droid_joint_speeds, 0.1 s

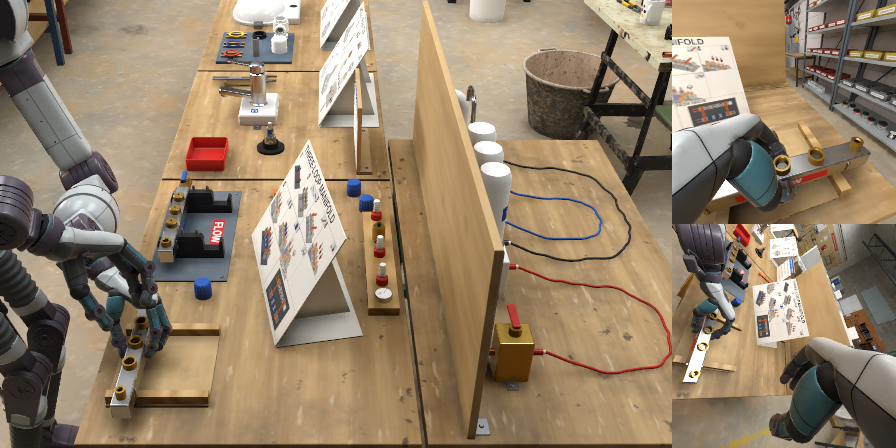R joints 65 110 -64 119 109 -33 -63, 488 -589 335, 37 -30 -88, 58 82 -4, 52, tips 21 22 153, 30 94 155, 6 94 155. L joints 36 -2 -73 101 -9 -76 87, 435 -381 51, 0 -48 -88, -100 1 -1, 29, tips 21 -35 153, 29 -85 154, 6 -86 154. Torso joints 544. Base. Camera 813 -1602 1185, 2 83 -56, 100 -2 1

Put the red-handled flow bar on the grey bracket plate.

[0.00, 0.00, 0.01, 0.01, -0.02, 0.00, 0.02, 0.56, 0.000, 0.000, 0.000, 0.000, 0.000, 0.000, 0.000, 0.000, 0.000, 0.31, 0.05, -0.18, 0.15, 0.21, -0.22, 0.23, 0.88, 0.000, 0.000, 0.000, 0.000, 0.000, 0.000, 0.000, 0.000, 0.000, 0.000, 0.000, 0.000, 0.00]
